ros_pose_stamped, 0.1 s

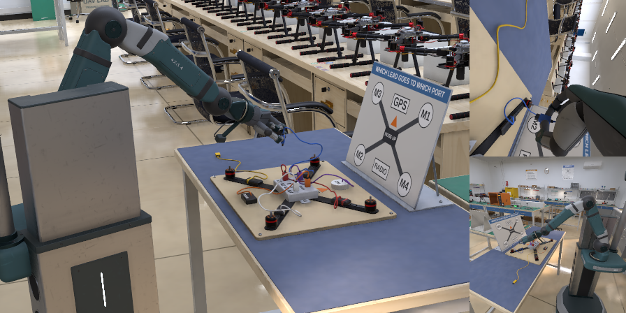R 11 -630 116, -56 -56 -61, 69 -73 3, 3, tips 19 33 107, 19 57 108, 6 45 63. Base. Camera -1623 526 705, 82 -49 -30, -53 -84 -6
pose: {position: {x: 0.0111, y: -0.6302, z: 0.1160}, orientation: {x: 0.836, y: 0.325, z: -0.405, w: 0.178}}
gripper: {position: 0.0029}
thumb: {thumb_x: 0.0188, thumb_y: 0.0333, thumb_z: 0.1066}
index: {index_x: 0.0189, index_y: 0.0574, index_z: 0.1085}
middle: {middle_x: 0.0063, middle_y: 0.0450, middle_z: 0.0627}
base: {forward: 0.0000, left: 0.0000, turn_left: 0.000}

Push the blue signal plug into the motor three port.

pose: {position: {x: 0.0108, y: -0.6305, z: 0.1159}, orientation: {x: 0.836, y: 0.326, z: -0.405, w: 0.178}}
gripper: {position: 0.0000}
thumb: {thumb_x: 0.0193, thumb_y: 0.0414, thumb_z: 0.1027}
index: {index_x: 0.0204, index_y: 0.0483, index_z: 0.1027}
middle: {middle_x: 0.0063, middle_y: 0.0450, middle_z: 0.0628}
base: {forward: 0.0597, left: -0.0035, turn_left: -0.122}
